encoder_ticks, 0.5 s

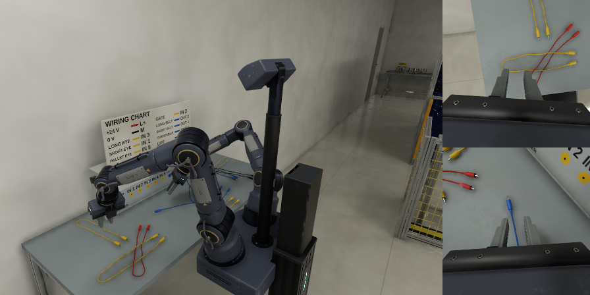R joints 26 55 44 95 -51 29 -21, 572 -65 107, 31 50 -80, 85 -53 0, 26. L joints 12 1 -18 107 -3 46 -44, 408 407 253, 37 -7 -93, -21 -98 0, 26. Torso joints 531. Base. Camera -421 873 890, 53 -76 -37, -81 -58 2
2348,2672,2549,3127,1465,2376,1812,26,2179,2057,1845,3261,2019,2574,1549,26,531,0,0,2048

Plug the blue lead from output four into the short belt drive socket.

2353,2833,2586,3057,1447,2320,1677,26,2179,2057,1844,3262,2019,2574,1548,26,531,0,0,2048
